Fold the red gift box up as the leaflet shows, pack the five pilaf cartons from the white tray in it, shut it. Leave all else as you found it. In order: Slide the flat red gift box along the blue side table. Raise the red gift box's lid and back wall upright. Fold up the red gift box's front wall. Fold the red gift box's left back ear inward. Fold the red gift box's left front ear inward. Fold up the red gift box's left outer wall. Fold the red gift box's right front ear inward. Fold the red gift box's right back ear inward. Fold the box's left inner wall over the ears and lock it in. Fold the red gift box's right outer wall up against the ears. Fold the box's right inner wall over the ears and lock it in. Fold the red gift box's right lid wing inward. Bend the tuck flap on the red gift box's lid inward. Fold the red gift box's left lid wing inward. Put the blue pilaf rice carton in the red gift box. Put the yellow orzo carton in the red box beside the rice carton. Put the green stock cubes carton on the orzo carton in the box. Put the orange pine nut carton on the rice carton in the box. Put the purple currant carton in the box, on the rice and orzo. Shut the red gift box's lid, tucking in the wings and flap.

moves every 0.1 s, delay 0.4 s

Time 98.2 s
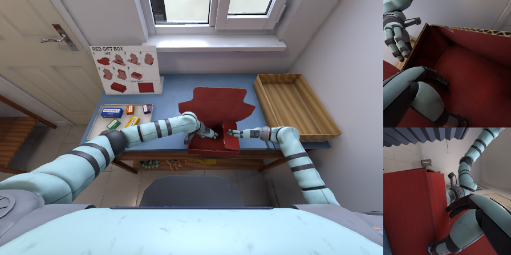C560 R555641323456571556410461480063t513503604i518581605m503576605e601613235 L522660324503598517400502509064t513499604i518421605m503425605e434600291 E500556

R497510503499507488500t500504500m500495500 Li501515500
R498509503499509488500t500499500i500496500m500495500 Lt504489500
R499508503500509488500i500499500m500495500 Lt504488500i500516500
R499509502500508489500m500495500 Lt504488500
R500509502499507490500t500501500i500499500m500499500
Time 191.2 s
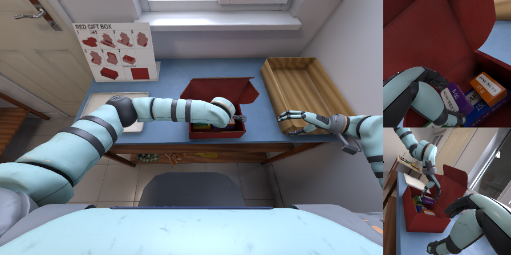C564 R591610304446584506434453558060t513503604i518575605m504576605e625586217 L531624325517599501503500400050t512494605i518431605m503431605e448580301 E500556

L499502499
hold
hold
hold
R496496507499501502500t500507500i500494500m500495500 Lt501494500i500503500m500502500
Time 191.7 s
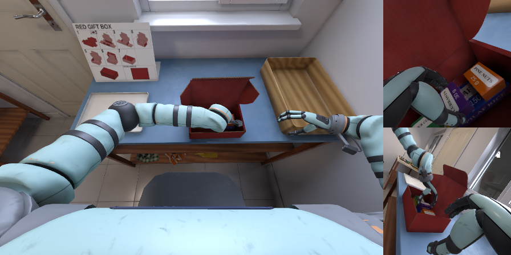C564 R591610304446584506434453558060t513503604i518575605m504576605e625586217 L531632325517599501503500400050t512494605i518431605m503431605e449584299 E500556

R493492516497502504500 Lt499500500i500501500m500501500
R489487527495504507500i500494500m500495500 L499499499t500501500i500499500m500499500
R485484536494506509500t500501500i500499500m500498500 L499498498t500502500i500498500m500498500
R483483542493507510500t500505500i500497500m500499500 L499496498t500502500i500497500m500497500
R483482543493507511500t500501500i500498500m500498500 L499492498t500502500i500497500m500497500
R483482544493507511500t500502500m500499500 L497483496501501499500t500508500i500490500m500490500e496493505
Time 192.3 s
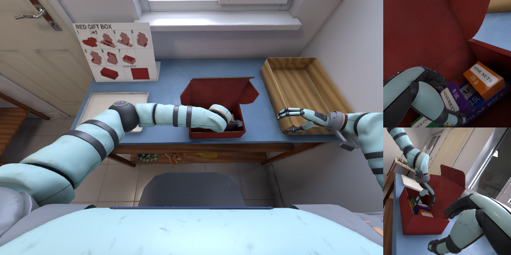C564 R590609307443582505436452560052t513508604i518571605m504572605e625586221 L531632325517599501503500400051t513495605i518431605m503431605e449584299 E500556

R484484542493507511500t500499500m500498500 L495475492501502498500t500506500
R484487535494507509500 L488471484502504495500t500504500
R484491525495506507500 L480471478504506493500
R488494513498504505500 L470476479505507491500
R493496504 L460483483506507490500e444497495
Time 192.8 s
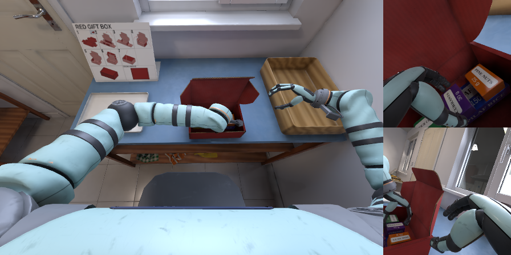C564 R581600330429570502453451573045t513511604i518567605m504569605e624587241 L530629324518598501502501400060t512499605i518426605m503426606e448583300 E500556

R496497500500501501500 L453489489506508489500e434493489
L449492494506508489500e428489481
L447493495506508489500e426484472
L448493496505509489500e429478464
L451492499506509489500e436473460
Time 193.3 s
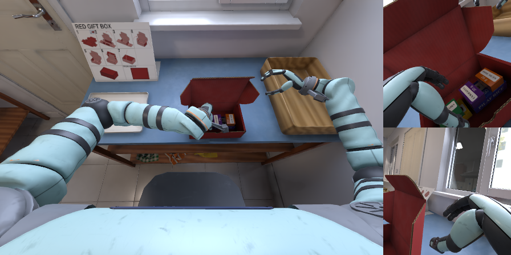C564 R574596342421561503465451580045t513511604i518567605m504568605e620589251 L518615315532595506492509401071t512503605i518419605m503419605e428581300 E500556

L455489505506508489500
L464484516506508490500
L472479528506508489500
L480477536506509489500
L486477539506509489500
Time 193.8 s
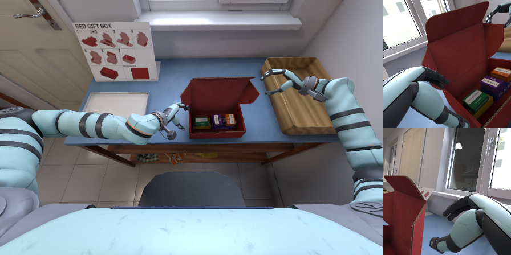C564 R574596342421561503466451580045t513511604i518567605m504568605e621589251 L491611314553584510480524405071t512503605i518419605m503419605e390571283 E500556

L496480538505508489500
L506484533505507489500
L513489522504505491500
L514494511503503494500
L509497503
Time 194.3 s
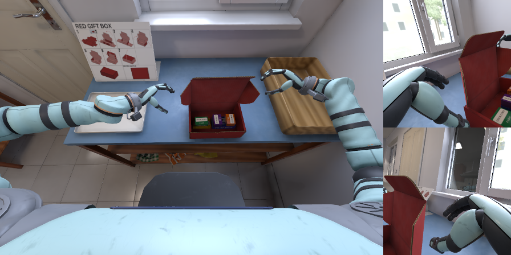C564 R574596342421561503466451580045t513511604i518567605m504568605e621589251 L478600330569571509471539413071t512503605i518419605m503419605e377559272 E500556

hold
hold
hold
hold
hold
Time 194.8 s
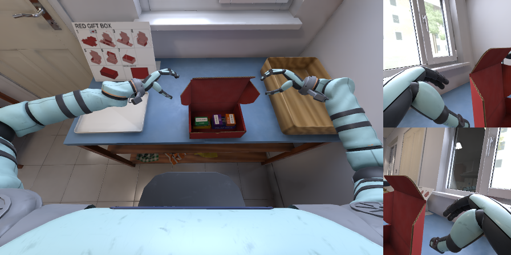C564 R574596342421561503466451580045t513511604i518567605m504568605e621589251 L483595341579561507470548418071t512503605i518419605m503419605e382566277 E500556

hold
hold
L500499499
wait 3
R500500499 L500499499
Re497497502 Le503499499
R499499499e495493502 Le504498497
Re493491502 L499499498e506498496
Re492491502 Le506498495
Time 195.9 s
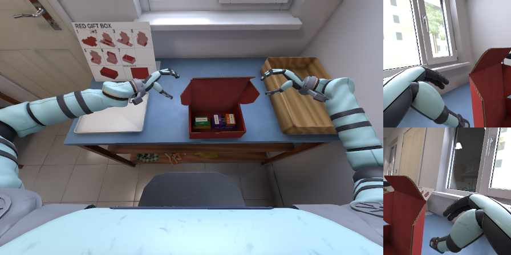C564 R574596342421561503466451580045t513511604i518567605m504568605e621589251 L483596341579561507470548418071t512503605i518419605m503419605e383567277 E500556

Re491490502 Le508497495
Re490489502 Le508496495
Re491489502 Le508496495
R500499499e493490502 L500499499e507497496
R500498499e495492502 L500498499e505497497
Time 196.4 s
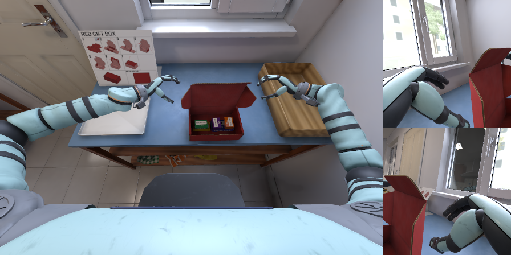C562 R574602345421561503466451580045t513511604i518567605m504568605e618592254 L483602344579561507470548418071t512503605i518419605m503419605e384572278 E500556

Re496495502 Le503497499
hold
hold
hold
hold
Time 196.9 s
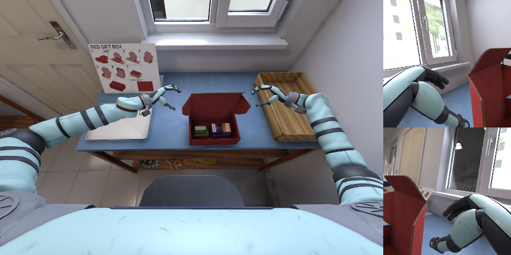C560 R575612349421561503466451580045t513511604i518567605m504568605e614596258 L483612348579561507470548418071t512503605i518419605m503419605e388580279 E500556

Lt500501500
R498498499 L501498499t500495500i500506500m500506500
R497498499 L502498499t500490500i500512500m500511500
R495497499 L503498499t500490500i500512500m500512500
R493497499499500499500 L505498499t500491500i500504500m500505500
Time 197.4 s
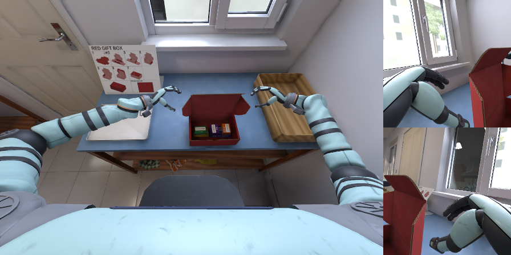C560 R574613349421561503466451580045t513511604i518567605m504568605e614596258 L483612348579561507470548418071t512503605i518419605m503419605e388580279 E500556

R492498499 L506498499500501500500t500502500
R492497500 L506498499t500498500i500503500m500502500
R492498500 L506498499t500501500i500502500
R492498499 L506498499499500500500t500499500i500503500
R491497499 L506498499t500498500
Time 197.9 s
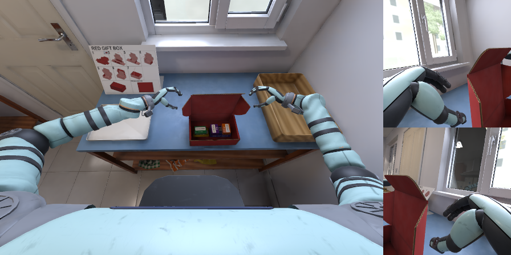C560 R572613350421562502465452581045t513511604i518567605m504568605e614597258 L485612348579561507470548418050t512492605i518430605m503430605e389580280 E500556

R491498499499500500500 L507498498
R489498498 L509498498
R487498496 L511498497t500497500
R485498495 L514499496t500500499i500502500m500501500
R484498495 L516499496t501496499i500505499m500503499
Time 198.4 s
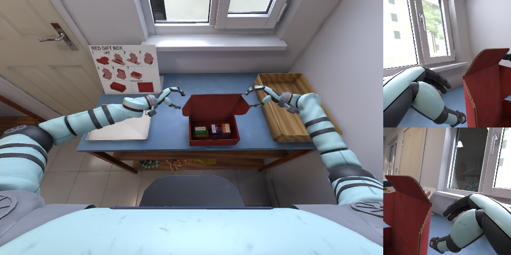C560 R568612350421562502465453581045t513511604i518567605m504568605e613597259 L489612348579561506469547417048t512492605i518432605m503432606e391580283 E500556

R483499495501500500500 L516499495t501491499i500507499m500504499
R484500493502500500500 L515500494502500500500t501498500i500498500m500499500
R489503489504500500500 L511503489505500500500
R493507484507500500500t501502501 L507507484507500500500i500495500
R497508480509500501500 L504509480509500500500t501502500i500498500
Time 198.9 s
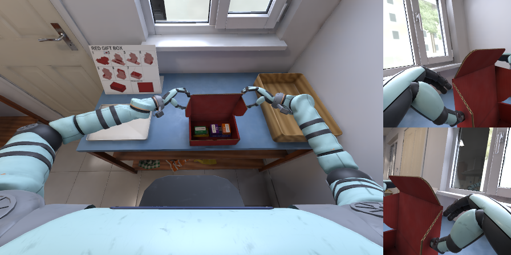C560 R560612348421562502465453581045t512510604i518567605m504568605e612599258 L496612347579561506469547417043t512490604i518435605m503434605e394582285 E500556

R499510478510500501500 L502511478510500500500
R499512478510500500500 L501512478510500500500
R499514480511500500500t502500500 L501513480510500500500i500501500
R500516482511500501500 L501515482511500500500t502501501
R499517484510499501500 L501517484511500500500
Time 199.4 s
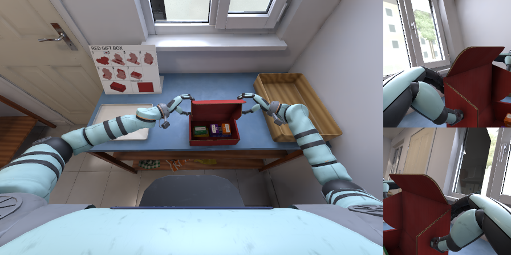C560 R556616341421561509465444575044t512511605i518568605m504568605e609604250 L500616340578561513469557424044t512489604i518432605m503432605e397592280 E500556

R499518486510499500500 L500518486511500500500
R500518488510500500500t502499500 L500518488510499500500t502500500e522526465
R499514491508500500500i500499501 L500514492508499500500e520520472
R499509494506500500500 L501509495505500500500e515513482
R499505497i500498500 L501504497503500500500t501499500e508506491
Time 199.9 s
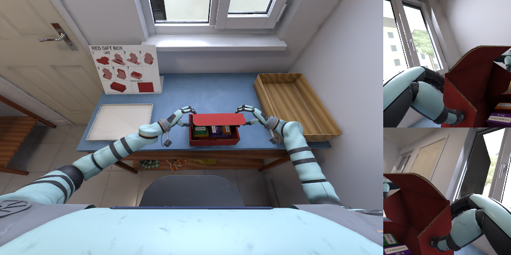C560 R556625332421557521466430562044t512512605i518568605m504568605e602612239 L501625331578557525468571437045t512490605i518432605m503432605e402607263 E500556

L500501498
hold
Ri500497500
R500498499t501496499i500501500m500503500
R503496499t501492499i500504500m500505500
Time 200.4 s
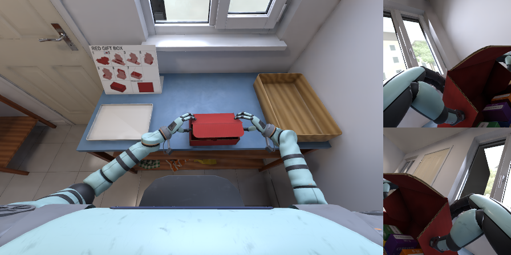C560 R556631329421554527466423554045t513511605i518569606m504568605e595616235 L501631328578554531468577445045t513490605i518432605m503432605e410616250 E500556

R506493499498501499500t501492499i500505500 Lt501499499
R507486497495503497500t501493500
R506480494492505494500t500498500 L499499499t500499499
R504475492489507492500t499501501 L498498499t500499500
R501473492488508491500 L497498499
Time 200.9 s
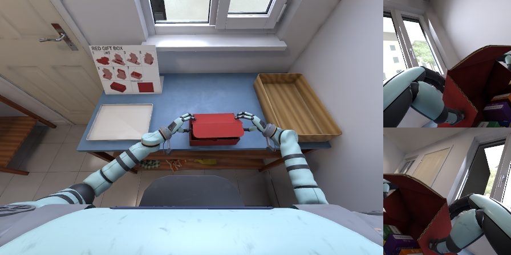C560 R557630329421555527466424555052t513506604i518570605m504571605e596616235 L501631328578554531468577445045t513489605i518432605m503432605e410616250 E500556

R496474491488509491500t499502500e539467493 L497499499i500502500
R491476491487509491500e541460500 Li500503500
R484479490487508492500e536459509
R478482489487508492500e524468515 Li500504500
R475485489487508492500e509487518
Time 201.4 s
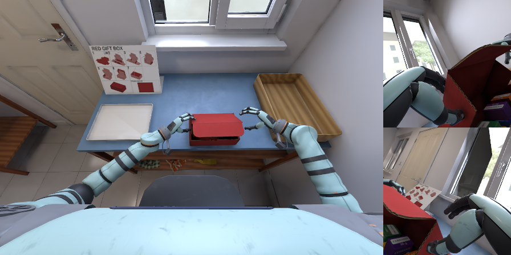C560 R560619326433570524464441572057t513504605i518573605m504573605e608608229 L500631328578554531468577445045t513489604i518431605m503432605e409616250 E500556

R475488492487509491500 Lt500500501
R473494495487509491500 Li499504500
R471499497487509491500 Li499505500
R470501498487509491500
R469502499487509491500
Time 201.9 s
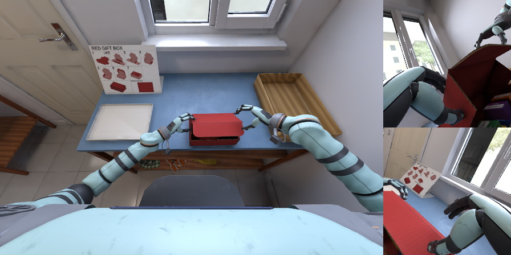C560 R550611320449585514468467589056t513505604i518573605m504573605e624591234 L500631328578554531468577445044t513488604i518431605m503432605e409616250 E500556

R469503498487509491500 Li500505500
R470503498487508491500
R471503498487508491500e465501546
R472504498487508491500 Lt500500499
R476505500490506493500 Li500505499
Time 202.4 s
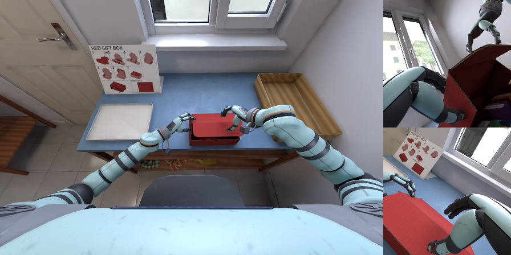C560 R534612319465594499481494598056t513505604i518573605m504573605e615597256 L500631328578554531468577445045t513489605i517432606m503432605e409616250 E500556

R482507502494504495500
R489507503497502497500
R495506503499501499500
hold
R500500500 Li499506500
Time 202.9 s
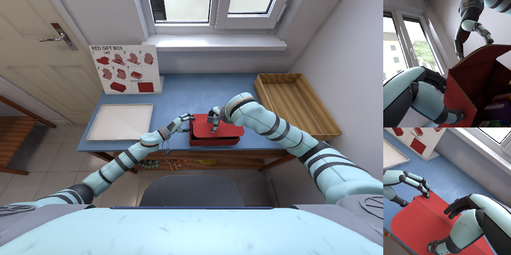C560 R520615318479596482495517598056t513505604i518573605m504573605e598597279 L500631328578554531469577445044t513489604i518432605m503432605e409616249 E500556

hold
hold
R500498499 L496498502t500503500i500502500m500497500
L492498506499501502500t500509500i500496500m500492500
L489503515497504505500t500513500i500488500m500488500
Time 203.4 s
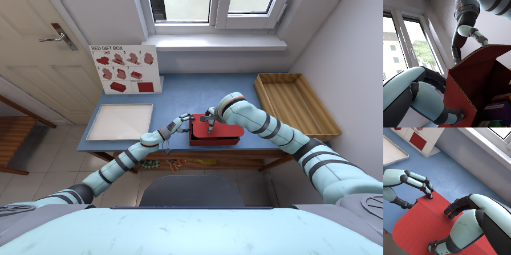C560 R518618320480596481497519598056t513505604i518573605m504573605e593598281 L500631328578554531469577445044t513489604i518432605m503432605e409616249 E500556

L488508525495506508500i500486500m500490500
R500501499503500500500 L492513534494507511500t500506500
R500502498506500500500 L496517539493508513500
R500504497510500501500 L501520535493509515500
R500506497514500501500t500501501 L506522527493509515500
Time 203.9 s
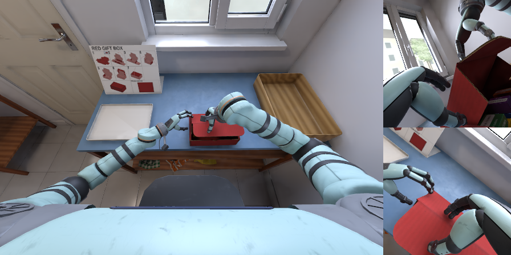C560 R518618320480596481497519598056t513505604i518573605m504574605e594598282 L496632333576559526463574444061t513498604i517426606m503423605e406613255 E500556

R500507497516500501500 L508522514494507512500
R500508497517500501500t500502501 L507520503495505509500
R500509499516500500500t500503500 L504513497
R500509502514500500500t500504500 L502506496
R499510505512500500500t500505500 L501502497500500501500
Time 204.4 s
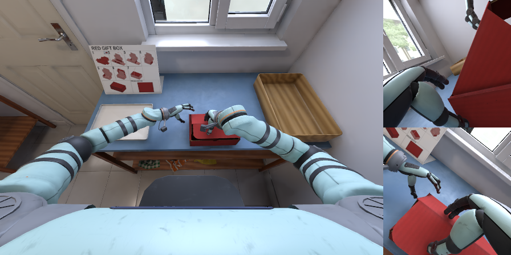C560 R518620319480598498497502600058t512503604i518573605m504573605e595601276 L496644349562578506438554443070t513502604i517419606m503420605e408597283 E500556

R499511507509500501500t500506500
R500512510 Li501501500
R500513512500500500500t501507500
R500513508t500507500
R500513502502500500500t500507500
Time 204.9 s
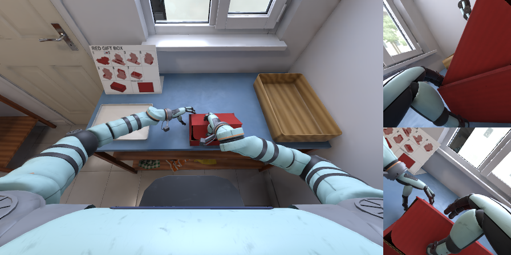C560 R518625322479595522497477597059t512502604i518573605m504573605e598605269 L498650349557582502433548444070t513502604i517419605m503420605e413595288 E500556

R500512496507500500500t500507501
R500512492510500500500 Li501502500
R500511490507500500500t500507501
R500509490t500506500m499498500
R500508493494500500500t500503500m499499500e501499501
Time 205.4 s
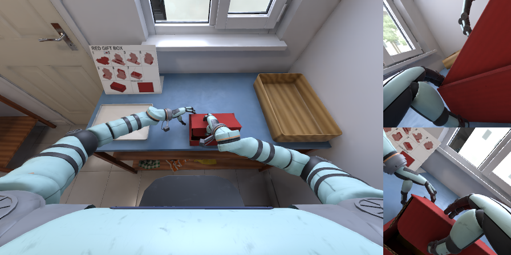C560 R518632325479594525497473596057t513504604i518573605m504574605e599605268 L498650349557582502433548444070t513502604i518419605m503420605e413595288 E500556

R500507495486500500500t500505500i500495500m500495500e499496508 L500498499
R500505497482500500500t500506500i500494500m500493500e497496511
R500506498481500500500t500506500m500494500e496496513
R500506499481500499500t500506500i500497500m500493500
R500505499482500499500t500508500i500497500m500492500 Li500501501
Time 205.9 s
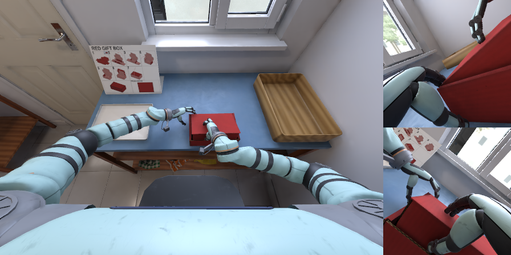C560 R518637321479594527497472596061t513505605i518575605m504580605e599607263 L498650349557582502433548444070t513502604i518419605m503420605e412595288 E500556

R500504500486500500500t500505500i500498500
R500502500490500500500t500494500i500504500m499496501
R500501499
Ri500505500
Rm499497501
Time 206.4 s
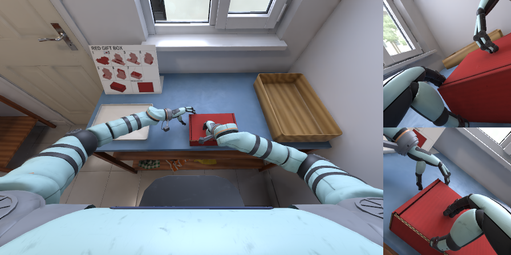C560 R518640319480598495497504600047t513512605i518569605m504576605e597605269 L498650349557582502433548444070t513502604i518419605m503420605e412595288 E500556

hold
hold
R500500498m499496502 L497497501i500501500
R500496498 L493494503
R501490498 L485488504
R502483499m500498500 L478482504i500499499
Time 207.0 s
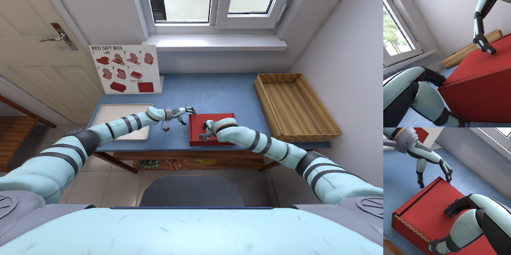C560 R518640320480597490497509600056t513506605i518574605m504575605e596604272 L498650349557582502433548444070t513502604i518419606m503420605e412595288 E500556

R507477499m500501499 L471476501
R515475500m500502499 L468472496i500499500
R526475500 L469473488e468483487
R534477500 L472475481
R540481500 L475478474
